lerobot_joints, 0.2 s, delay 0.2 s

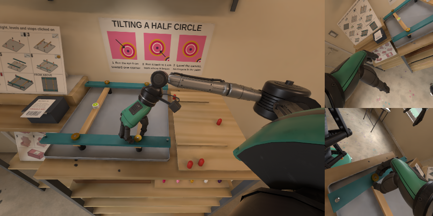R joints 62 63 -64 115 102 -66 -50, 397 -143 85, 1 0 -100, -4 100 0, 28, tips 16 25 124, 24 68 125, 6 68 125, -10 40 66, -21 39 60. L joints 57 105 -44 130 98 -54 9, 398 323 218, 0 -1 -100, -93 37 0, 96, tips 15 12 123, 21 -106 124, 4 -106 125, -13 -107 122, -28 -104 102. Torso joints 280. Base. Head -33 38. Camera 111 -47 491, 60 -43 -67, -54 -84 5
{"right_j1.pos": 61.9, "right_j2.pos": 63.3, "right_j3.pos": -64.1, "right_j4.pos": 114.6, "right_j5.pos": 102.5, "right_j6.pos": -66.0, "right_j7.pos": -50.0, "right_grip.pos": 29, "right_thumb_x.pos": 15.6, "right_thumb_y.pos": 25.5, "right_thumb_z.pos": 124.2, "right_index_x.pos": 23.7, "right_index_y.pos": 68.0, "right_index_z.pos": 125.2, "right_middle_x.pos": 6.4, "right_middle_y.pos": 68.3, "right_middle_z.pos": 125.3, "right_ring_x.pos": -9.9, "right_ring_y.pos": 40.4, "right_ring_z.pos": 66.3, "right_little_x.pos": -21.4, "right_little_y.pos": 39.2, "right_little_z.pos": 59.5, "left_j1.pos": 57.0, "left_j2.pos": 104.7, "left_j3.pos": -44.0, "left_j4.pos": 129.5, "left_j5.pos": 97.9, "left_j6.pos": -54.3, "left_j7.pos": 8.7, "left_grip.pos": 100, "left_thumb_x.pos": 15.0, "left_thumb_y.pos": 12.0, "left_thumb_z.pos": 123.1, "left_index_x.pos": 21.1, "left_index_y.pos": -105.7, "left_index_z.pos": 124.2, "left_middle_x.pos": 4.0, "left_middle_y.pos": -106.2, "left_middle_z.pos": 125.3, "left_ring_x.pos": -12.5, "left_ring_y.pos": -106.9, "left_ring_z.pos": 121.5, "left_little_x.pos": -28.1, "left_little_y.pos": -104.4, "left_little_z.pos": 102.2, "t1.pos": 279.9, "forward.pos": 0.0, "left.pos": 0.0, "turn_left.pos": 0.0, "pan.pos": -32.9, "tilt.pos": 38.0}

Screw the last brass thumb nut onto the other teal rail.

{"right_j1.pos": 61.2, "right_j2.pos": 64.8, "right_j3.pos": -64.0, "right_j4.pos": 116.7, "right_j5.pos": 102.4, "right_j6.pos": -65.2, "right_j7.pos": -49.5, "right_grip.pos": 28, "right_thumb_x.pos": 15.8, "right_thumb_y.pos": 26.0, "right_thumb_z.pos": 124.4, "right_index_x.pos": 23.7, "right_index_y.pos": 66.9, "right_index_z.pos": 125.1, "right_middle_x.pos": 6.4, "right_middle_y.pos": 67.3, "right_middle_z.pos": 125.3, "right_ring_x.pos": -9.9, "right_ring_y.pos": 40.4, "right_ring_z.pos": 66.4, "right_little_x.pos": -21.3, "right_little_y.pos": 39.3, "right_little_z.pos": 58.9, "left_j1.pos": 57.0, "left_j2.pos": 104.9, "left_j3.pos": -44.1, "left_j4.pos": 129.6, "left_j5.pos": 98.0, "left_j6.pos": -54.2, "left_j7.pos": 8.7, "left_grip.pos": 100, "left_thumb_x.pos": 15.0, "left_thumb_y.pos": 12.0, "left_thumb_z.pos": 123.1, "left_index_x.pos": 21.1, "left_index_y.pos": -105.7, "left_index_z.pos": 124.2, "left_middle_x.pos": 4.0, "left_middle_y.pos": -106.2, "left_middle_z.pos": 125.3, "left_ring_x.pos": -12.5, "left_ring_y.pos": -106.9, "left_ring_z.pos": 121.5, "left_little_x.pos": -28.1, "left_little_y.pos": -104.4, "left_little_z.pos": 102.2, "t1.pos": 279.9, "forward.pos": 0.1, "left.pos": 0.1, "turn_left.pos": 0.0, "pan.pos": -32.8, "tilt.pos": 38.0}
